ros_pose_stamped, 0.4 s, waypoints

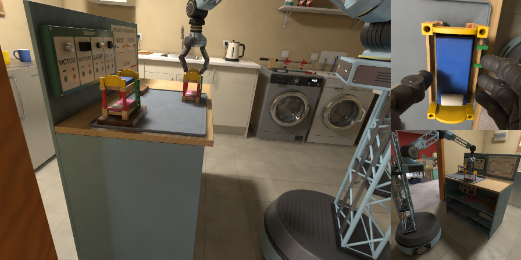R 832 39 989, -2 -1 -100, -92 -40 2, 64, tips 0 -45 176, 30 42 178, 0 42 178, -30 42 178. Base. Camera 317 1088 1139, 38 -83 -40, -89 -44 8
pose: {position: {x: 0.8316, y: 0.0387, z: 0.9889}, orientation: {x: 0.837, y: -0.547, z: -0.004, w: 0.010}}
gripper: {position: 0.0642}
thumb: {thumb_x: 0.0000, thumb_y: -0.0452, thumb_z: 0.1758}
index: {index_x: 0.0303, index_y: 0.0423, index_z: 0.1780}
middle: {middle_x: 0.0000, middle_y: 0.0423, middle_z: 0.1785}
ring: {ring_x: -0.0303, ring_y: 0.0423, ring_z: 0.1784}
base: {forward: 0.0000, left: 0.0000, turn_left: 0.000}

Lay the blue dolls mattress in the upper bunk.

pose: {position: {x: 0.8022, y: 0.0373, z: 1.0633}, orientation: {x: 0.837, y: -0.547, z: -0.005, w: 0.010}}
thumb: {thumb_x: 0.0000, thumb_y: -0.0451, thumb_z: 0.1758}
index: {index_x: 0.0303, index_y: 0.0428, index_z: 0.1780}
middle: {middle_x: 0.0000, middle_y: 0.0427, middle_z: 0.1785}
ring: {ring_x: -0.0303, ring_y: 0.0427, ring_z: 0.1785}
